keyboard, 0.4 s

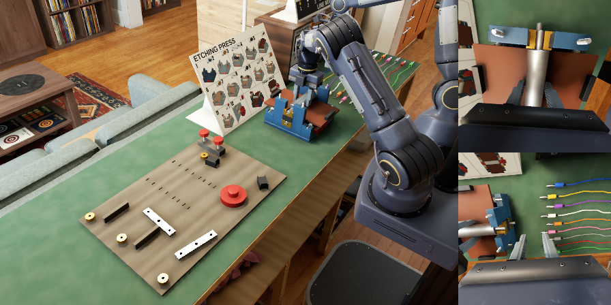R 392 596 1271, 0 100 1, 63 0 78, 31. L 274 679 1129, 0 100 0, 77 0 -63, 41. Base. Camera 773, 1 64 77, 100 -1 0

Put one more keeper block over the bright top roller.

R> a10 s30 e5 z8 L> a6 r61 s4 q2
